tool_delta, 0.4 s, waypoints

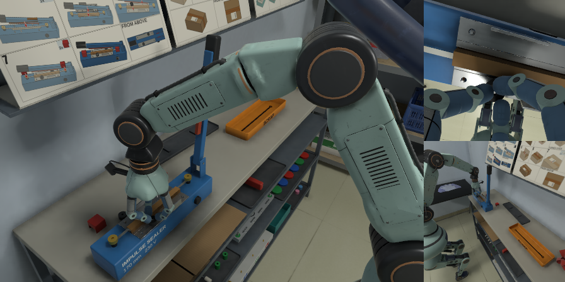R -131 560 504, 0 100 0, 77 0 63, 10, tips 0 -10 144, 14 -1 144, -7 13 144. Base. Camera 1489, 1 57 82, 100 -1 0

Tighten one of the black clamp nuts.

R500500503500500500512t500488502i507507501m491501501
